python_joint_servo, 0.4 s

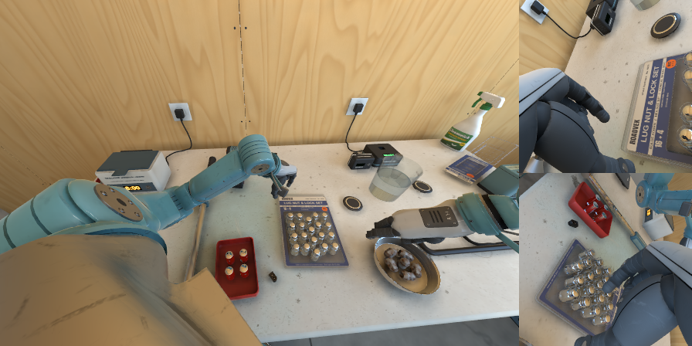R joints 99 27 -88 88 118 -64 -76, 502 -16 163, 20 14 -97, -59 81 0, 39, tips 15 10 124, 15 84 125, 6 43 74. L joints 30 39 -14 133 27 -99 33, 482 269 115, 3 4 -100, -100 0 -3, 33, tips 15 -14 124, 15 -80 125, 6 -43 73. Torso joints 214. Base. Head 45 43. Camera 167 59 532, 52 52 -68, 71 -71 0
right.servo_j([1.730, 0.464, -1.542, 1.537, 2.055, -1.126, -1.335])
right.gripper.move(0.039)
right.move_thumb(0.015, 0.010, 0.124)
right.move_index(0.015, 0.084, 0.125)
right.move_middle(0.006, 0.043, 0.074)
left.servo_j([0.519, 0.672, -0.251, 2.316, 0.468, -1.726, 0.579])
left.gripper.move(0.033)
left.move_thumb(0.015, -0.014, 0.124)
left.move_index(0.015, -0.080, 0.125)
left.move_middle(0.006, -0.043, 0.073)
torso.move(0.214)
base.move(0.000, 0.000, 0.000)
head.move(0.784, 0.749)

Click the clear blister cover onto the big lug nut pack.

right.servo_j([1.729, 0.463, -1.543, 1.536, 2.054, -1.127, -1.334])
left.servo_j([0.557, 0.754, -0.116, 2.232, 0.622, -1.701, 0.485])
left.gripper.move(0.040)
left.move_thumb(0.015, -0.009, 0.124)
left.move_index(0.015, -0.084, 0.125)
left.move_middle(0.006, -0.044, 0.074)
